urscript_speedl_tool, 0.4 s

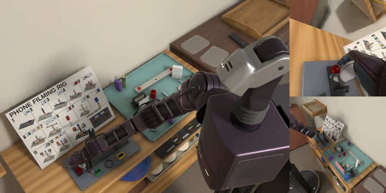R -293 1148 573, 1 100 1, -99 1 10, 11, tips 15 23 105, 14 57 105, 6 38 58, -8 35 52, -18 35 47. Base. Camera 1184, -1 76 65, 100 1 0

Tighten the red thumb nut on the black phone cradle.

speedl(in_tool([0.000, 0.000, 0.000, 0.00, 0.00, 0.00]), a=5)
rq_move(198)
set_thumb([-0.016, -0.048, 0.008])
set_index([0.000, 0.048, 0.009])
set_middle([0.000, 0.000, 0.000])
set_ring([0.000, 0.000, 0.000])
set_little([0.000, 0.000, 0.000])
set_base([0.000, 0.000, 0.000])
